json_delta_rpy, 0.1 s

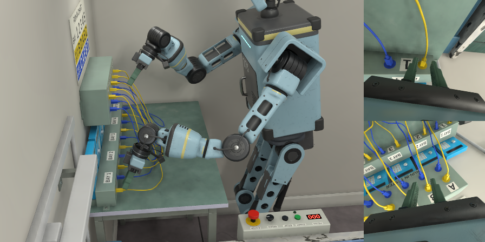R 572 38 345, 58 28 -76, -4 95 32, 30. L 603 331 64, 45 18 -87, -2 98 19, 30. Base. Camera 489 1644 982, -6 -89 -46, -100 8 -2

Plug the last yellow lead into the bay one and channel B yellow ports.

{"right": {"position": {"x": -18.2, "y": -12.4, "z": -7.0}, "rotation": {"roll": -0.2, "pitch": 0.0, "yaw": -1.5}}, "left": {"position": {"x": -9.4, "y": -1.8, "z": 9.0}, "rotation": {"roll": -0.5, "pitch": -0.5, "yaw": 1.4}}}
